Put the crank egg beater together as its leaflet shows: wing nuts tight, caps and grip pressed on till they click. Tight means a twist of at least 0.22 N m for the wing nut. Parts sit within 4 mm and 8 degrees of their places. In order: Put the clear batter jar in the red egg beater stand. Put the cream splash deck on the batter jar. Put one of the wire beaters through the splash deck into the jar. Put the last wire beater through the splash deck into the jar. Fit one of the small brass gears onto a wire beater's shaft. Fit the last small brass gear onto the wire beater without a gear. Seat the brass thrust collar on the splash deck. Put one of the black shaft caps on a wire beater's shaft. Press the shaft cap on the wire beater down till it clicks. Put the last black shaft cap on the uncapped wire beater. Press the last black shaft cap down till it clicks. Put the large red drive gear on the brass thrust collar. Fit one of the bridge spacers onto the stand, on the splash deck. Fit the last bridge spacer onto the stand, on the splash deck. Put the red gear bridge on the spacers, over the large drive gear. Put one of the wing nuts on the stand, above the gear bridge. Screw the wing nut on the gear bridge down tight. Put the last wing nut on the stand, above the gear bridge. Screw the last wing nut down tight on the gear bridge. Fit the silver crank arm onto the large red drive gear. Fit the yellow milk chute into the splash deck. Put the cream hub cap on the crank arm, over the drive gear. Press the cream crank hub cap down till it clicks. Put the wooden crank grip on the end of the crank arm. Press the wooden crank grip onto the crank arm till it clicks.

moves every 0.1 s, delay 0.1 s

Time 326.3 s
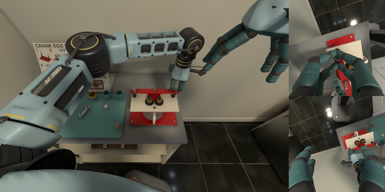C551 R554540305500600500405500530111t519434631i519566631m481566631r481434631e593497240 L537598341501600500466500406000t518504630i519493631m481497630r481508631e463542318

Lt500493497i500512494m500510495r500487494
Lt500495499i500508497m500507498r500491497
hold
L499499499500496500500m500507497
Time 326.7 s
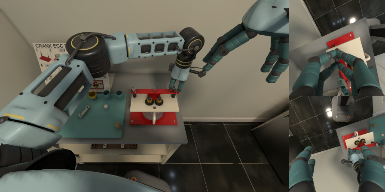C551 R554540305500600500405500530111t519434631i519566631m481566631r481434631e593497240 L537598341501600500460500409000t519504631i519493631m481496631r481508631e463542318

L499496499500475500500t500494497i500511495m500509496r500489495e502495499
L499492499500451500500t500496498i500508497m500506497r500492497e501491498
L499488499500432500500t500495498i500509496m500507497r500491496
L499487499499423500500t500494497i500511495m500509495r500489495
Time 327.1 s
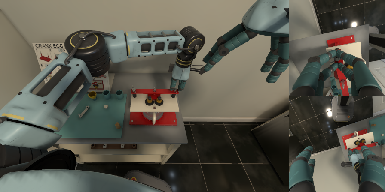C552 R554540305500600500405500530111t519434631i519566631m481566631r481434631e593497239 L537597341501600500488500401000t519504631i519492632m481496631r481508632e463541317

L499489499499419500500t500493496i500513494m500511494r500487494
L499492499499418500500t500492496i500514494m500512494r500486494
L499495499500417500500t500491495i500517492m500515492r500484492
L499497499500417500500t500490495i500518491m500516492r500482491
